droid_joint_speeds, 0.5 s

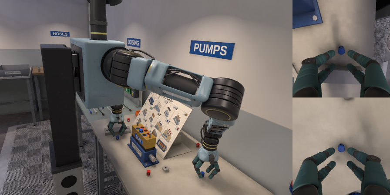R joints 79 52 -123 92 -100 50 -104, 432 -295 841, 0 0 -100, 87 -50 0, 27, tips 19 -22 131, 19 22 131, -19 22 131, -19 -22 131. L joints 61 58 -125 133 -148 64 -96, 200 195 841, 0 0 -100, -98 18 0, 27, tips 19 22 131, 19 -22 131, -19 -22 131, -19 22 131. Torso joints 806. Base. Camera -144 -723 1410, 48 82 -32, 87 -49 5

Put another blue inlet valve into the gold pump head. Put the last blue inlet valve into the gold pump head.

[-0.03, -0.02, 0.00, -0.04, 0.00, -0.02, -0.01, 0.87, 0.000, 0.013, 0.000, 0.000, -0.016, 0.000, 0.000, -0.016, 0.000, 0.000, 0.016, 0.000, -0.02, -0.02, 0.00, -0.03, -0.01, -0.02, 0.01, 0.86, 0.000, -0.014, 0.000, 0.000, 0.013, 0.000, 0.000, 0.016, 0.000, 0.000, -0.016, 0.000, 0.000, 0.000, 0.000, 0.000]
